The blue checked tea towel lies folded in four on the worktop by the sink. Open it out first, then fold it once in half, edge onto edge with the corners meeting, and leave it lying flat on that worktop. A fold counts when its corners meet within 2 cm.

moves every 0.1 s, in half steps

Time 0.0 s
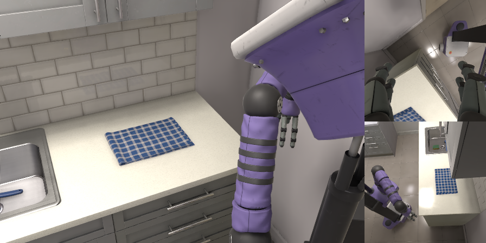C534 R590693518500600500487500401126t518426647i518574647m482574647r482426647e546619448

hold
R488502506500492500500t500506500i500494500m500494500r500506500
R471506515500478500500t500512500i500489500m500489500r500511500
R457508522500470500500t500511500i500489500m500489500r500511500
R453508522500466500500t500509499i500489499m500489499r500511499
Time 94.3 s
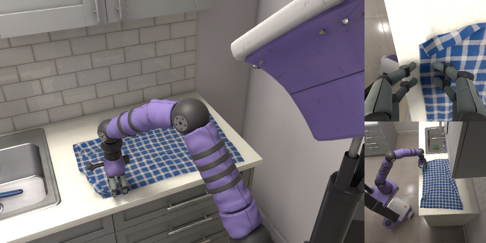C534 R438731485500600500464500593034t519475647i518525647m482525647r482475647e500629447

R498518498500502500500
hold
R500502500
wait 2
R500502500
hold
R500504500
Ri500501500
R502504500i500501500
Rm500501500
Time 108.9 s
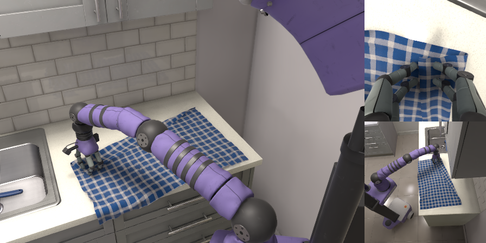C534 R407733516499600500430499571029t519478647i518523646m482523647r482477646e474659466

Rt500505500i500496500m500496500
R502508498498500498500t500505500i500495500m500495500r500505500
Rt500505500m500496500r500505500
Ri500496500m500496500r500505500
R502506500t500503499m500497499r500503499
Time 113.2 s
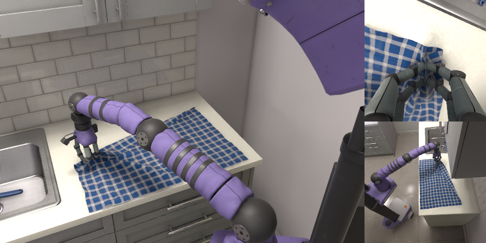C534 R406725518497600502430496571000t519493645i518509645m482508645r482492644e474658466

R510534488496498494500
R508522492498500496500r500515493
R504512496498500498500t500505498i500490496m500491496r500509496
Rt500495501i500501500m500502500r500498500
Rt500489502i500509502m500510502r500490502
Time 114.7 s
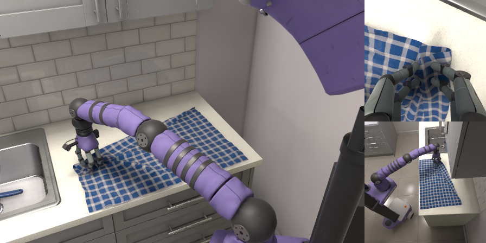C534 R407729517500600500430500571021t519481647i518519647m482519647r482481647e473659466

R491496476
R487496470
R485500473
R483502479
R485500485
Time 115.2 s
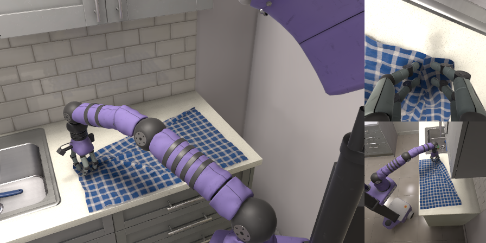C534 R404729510500600500430500571021t519481647i518519647m482519647r482481647e472656463

R492500490
hold
hold
Rt500503500i500497500m500497500r500503500
Rt500506500i500495500m500495500r500505500
Ri500495500m500495500r500505500
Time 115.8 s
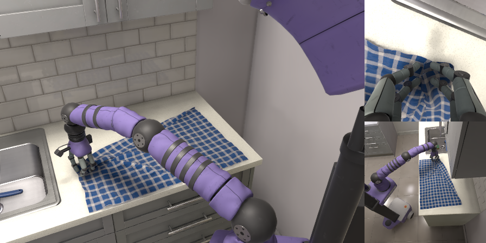C534 R402729509500600500430500571017t519484647i518517647m482517647r482483647e471656463

Rt500506500i500495500m500495500r500506500
Rt500506500i500495500m500495500r500506500
Rt500506500i500495500m500495500r500506500
Rt500506500i500495500m500494500r500506500
Rt500506500i500495500m500494500r500506500
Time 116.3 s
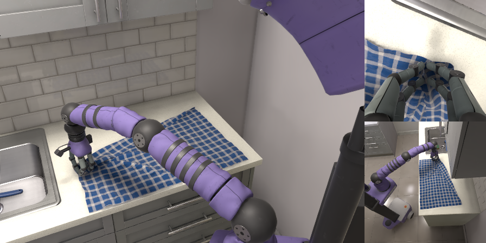C534 R402729509500600500430500571000t519493647i518510647m482510647r482491647e471656463

Rt500506500i500495500m500494500r500506500
Rt500505499i500494499m500493499r500507499
Ri500493499m500492499r500508499
Ri500492499m500496498r500505498
Ri500495498m500493497r500507497
Rt500510496i500487494m500485493r500515493
Rt500515493i500480489m500478489r500522489
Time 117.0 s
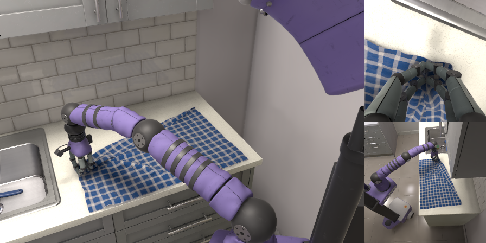C534 R402729509500600500430500571000t519496648i518508648m482509649r482492649e471656463

R498488504t500517491i500476487m500474486r500526486
R496472508
R494464512502500502500
R492460512504502504500
R494468508504502504500
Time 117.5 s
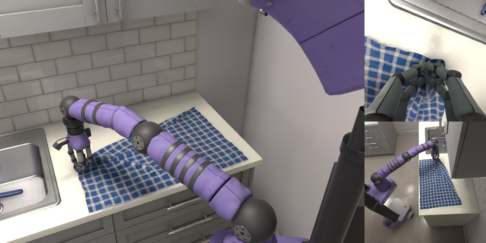C534 R401722511498600502430497571000t519497647i518507648m482509649r482493649e470658462

hold
hold
hold
hold
hold
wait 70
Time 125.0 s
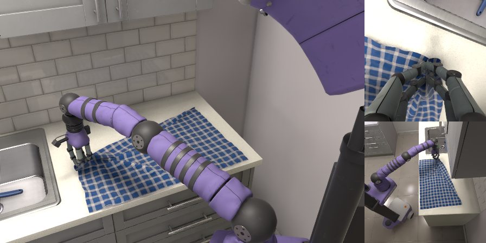C534 R401721512497600503430496572000t519497647i518507648m482509649r482493649e471657462

R494482512504504508500
R489466524509508516500
R483462535513514520500
R477468541513518522500
R474474545513518522500
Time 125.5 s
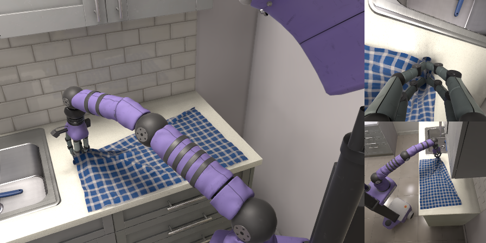C534 R397713519484598512439481577000t519497647i518507648m482509649r482493649e474651463

R474480549513518522500
R476488545511512518500
R481494537509506514500
R489496520506504508500
hold
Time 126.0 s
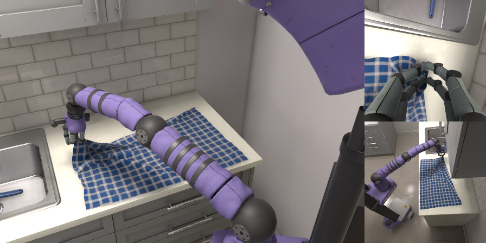C534 R391710529472593522451466580000t519497647i518507648m482509649r482493649e474654464

hold
hold
hold
hold
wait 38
R491500516506502508500
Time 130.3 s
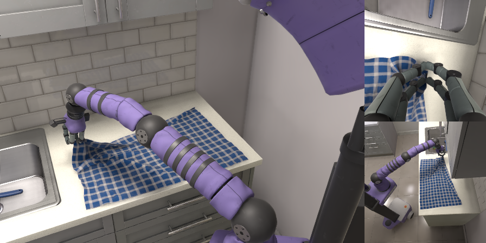C534 R390710530472593523452465580000t519497647i518507648m482509649r482493649e474654464

R479502533513504516500
R474504543515506519500
R468506547517506523500
R466510549517508525500
R468516547517508525500
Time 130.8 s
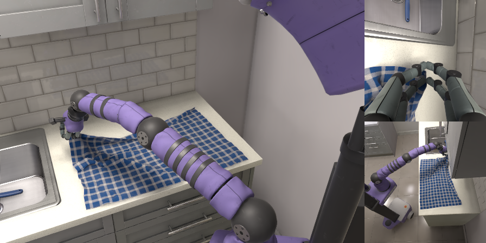C534 R382712543456581538466445576000t519497647i518507648m482509649r482493649e474657466

R468524545517506525500
R467530541515506525500
R471534537515506525500
R475538531515506521500
R483532523513504518500
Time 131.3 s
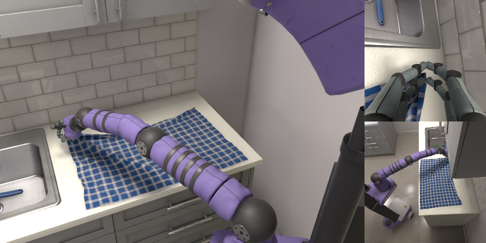C534 R374721553443564551484430569000t519497647i518507648m482509649r482493649e473667468

R487526515510500512500
R494514508506500506500
hold
hold
hold
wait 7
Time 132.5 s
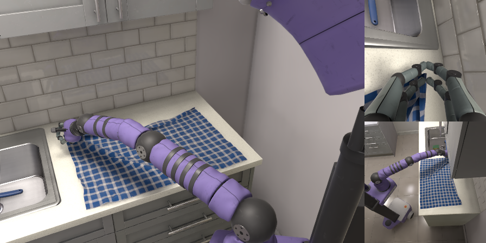C534 R372723555440559554487426566000t519497647i518507648m482509649r482493649e472671468

hold
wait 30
R498482500500498502500
R494464498
R492450496502500504500
R490444494502500506500
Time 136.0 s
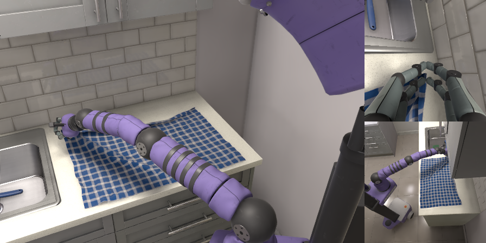C534 R371715554438557554488425566000t519497647i518507648m482509649r482493649e473668468

R490442496502500506500
R490444496504500506500
R490452494504498504500
R494464496502498504500
R498482500
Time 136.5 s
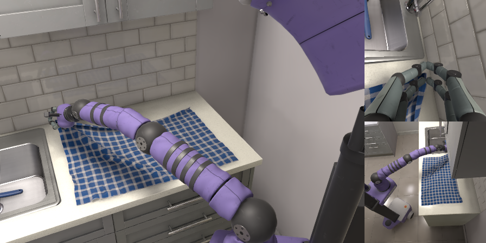C534 R368703553435553555491423564000t519497647i518507648m482509649r482493648e473661466

hold
hold
hold
hold
hold
hold
hold
R500498500
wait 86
R494512508506502506500
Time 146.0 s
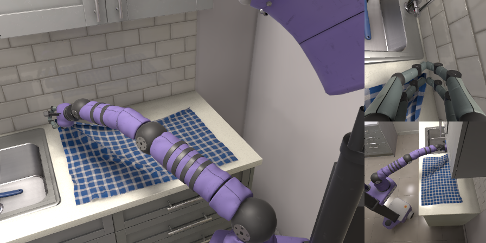C534 R368702553435552555491423563000t519497647i518507648m482509649r482493648e473661466

R491524518512502512500
R489538520515502513500
R489542520515502515500
R489546516515500517500
R492550512517500517500
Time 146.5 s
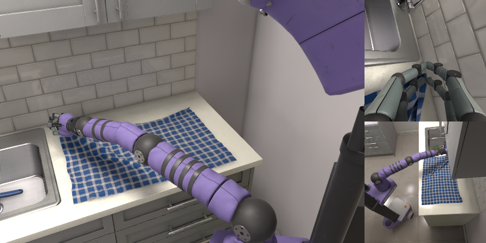C534 R365713559430535562504415552000t519497647i518507648m482509649r482493648e471672467

R496548508517500519500
R496542504517500519500
R496536504512500512500
R498528502
R500514500502500502500
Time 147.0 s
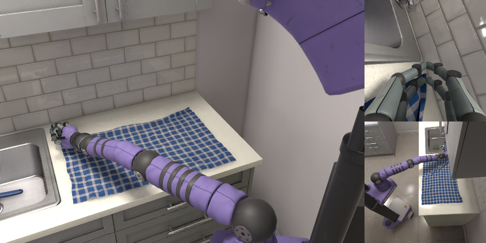C534 R364723560427521565513411543000t519497647i518507648m482509649r482493648e469687465

hold
hold
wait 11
R500500500
hold
hold
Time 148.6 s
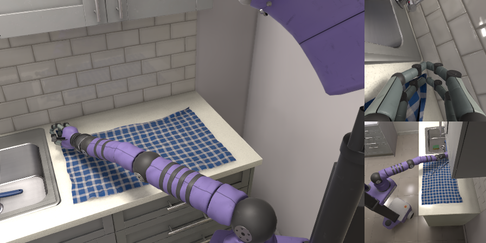C534 R364723560427520565513411543000t519497647i518507648m482509649r482493648e469688465

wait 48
Ri500477487
Rt500510494i500483491m500481490r500518490
R500498500t500496497i500498496m500496495r500503495
Rt500487499i500509499m500507498r500491498
Rt500486500i500511500m500510499r500489499
Ri500510501m500511500r500488500
Rm500506500r500494500
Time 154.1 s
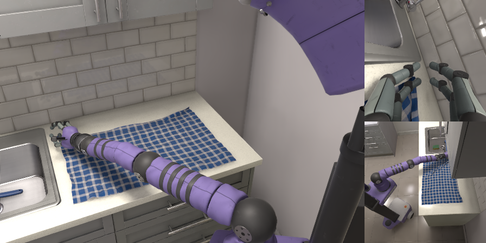C534 R364723560427520565513411543018t519482647i518517647m482518646r482482646e469688465

Rm500501500r500498500
hold
hold
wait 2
R502496500
R506484504498500498500
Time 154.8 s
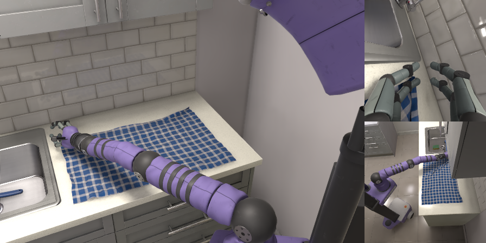C534 R364722560427521565513411543020t519482647i518518647m482518646r482482646e469688465

R512466506496502496500
R528452503496502492500e496400488
R546446494493502486500e503368486
R570450485489504482500
R587460477487504480500
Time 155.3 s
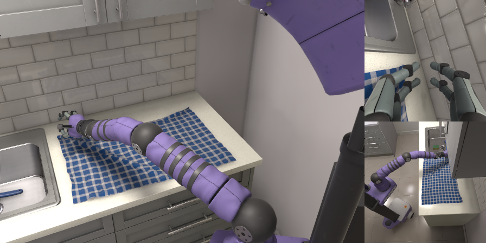C534 R377710559431533565505413549020t519482647i518518647m482518646r482482646e470659462

R595470469487504478500
R597478464485504479500t500503500i500497500m500498500r500501500
R597484464485504479500t500502499i500497499m500498499
R597486466487502478500t500506498i500491497m500491497r500508498
R597492466487502478500t500501500i500499500m500498500r500503500
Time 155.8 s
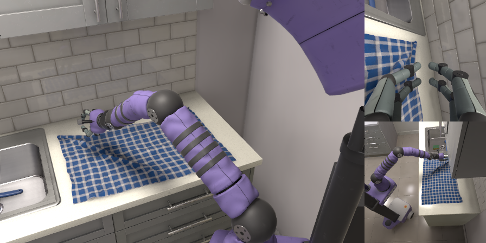C534 R404705549441552562490420559011t519486645i518513645m482513645r482485645e484629457

R599494466485504479500t500503499i500495499m500496499r500504499
R597500464485504479500t500499501i500503501m500503501r500499501
R597504464485502479500m500502501
R597508466483502477500i500503501
R595510469481502477500
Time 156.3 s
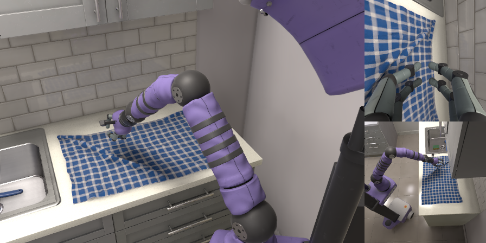C534 R431706539455571554477432569013t519485646i518514646m482515646r482485646e501613454

R587512469479502477500
R581512471477502475500
R579512473473502473500
R579512473473502475500
R577512473473502477500e545498518
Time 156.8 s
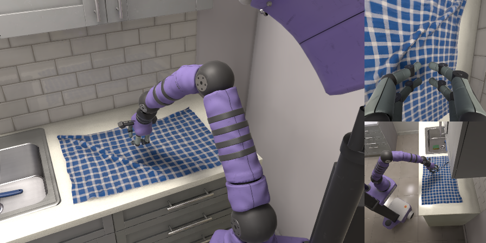C534 R454710530474589537465456583014t519485646i518515646m482515646r482485646e516607456

R577516471471500477500e539502519
R577520473469500477500e529506519
R573524471471500479500e523508519
R567530472471500481500
R563534474471502481500
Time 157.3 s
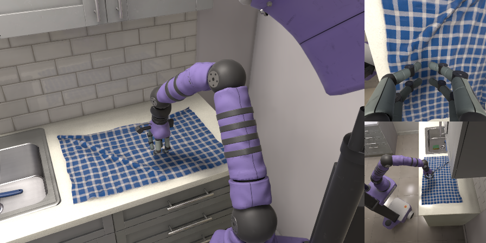C534 R475717521493599511459487590014t519485646i518515646m482515646r482485646e524608461

R549534478475502485500
R533530483482500491500
R520518489490500494500
hold
hold
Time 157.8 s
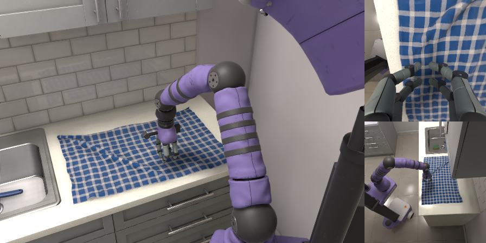C534 R481722518500600500459500591014t519485646i518515646m482515646r482485646e525612465

hold
R498516498
R496532494
R496540494500498500500
R498542494
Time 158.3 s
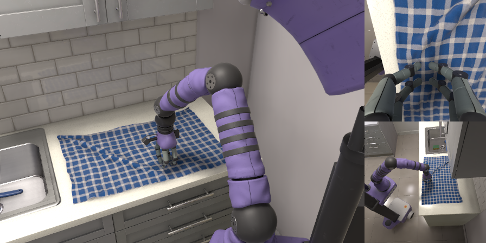C534 R481729517500600500459500591014t519485646i518515646m482515646r482485646e523614467

R500534496
R500522498
R500510500
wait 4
R500502500
hold
R502502498
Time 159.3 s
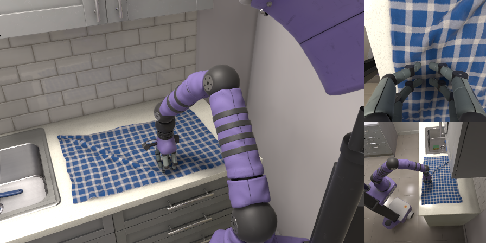C534 R480733516500600500459500591013t519485646i518514646m482515646r482485646e522616469

R508504494
R515504485t499500500
R525502477500498500500r500499501
R531502471i500501501m500500501
R539502463500496500500t500499501
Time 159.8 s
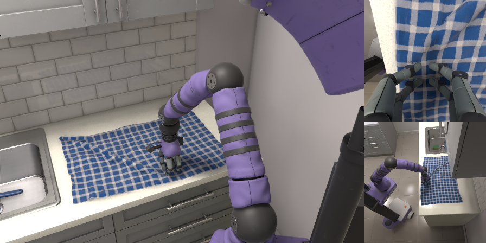C534 R485733512500600500458500591013t518486646i518515646m482515646r482486646e524613466

R543504458
R543504460500496498500
R537504467498496498500t500499500
R527504473r500498501
R519504481
